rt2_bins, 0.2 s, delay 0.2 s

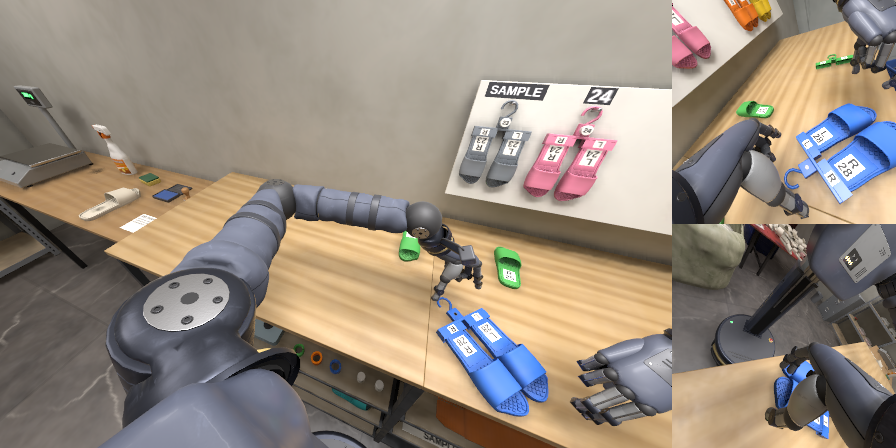R 500 -155 77, 3 10 -99, -94 33 0, 61, tips 15 8 124, 23 85 125, 6 85 125, -10 40 66, -21 39 60. L 525 97 77, -12 -25 -96, -89 45 0, 72, tips 15 12 123, 15 -106 124, 6 -44 74, -10 -40 66, -21 -39 59. Base. Head 48 40. Camera 107 63 537, 51 57 -64, 74 -67 0

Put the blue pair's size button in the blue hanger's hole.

0 128 128 128 128 128 128 91 128 128 128 128 128 128 128 128 128 128 128 128 128 128 128 134 154 132 133 121 124 132 128 124 128 128 133 128 128 128 128 128 128 128 128 128 128 128 128 128 128 128
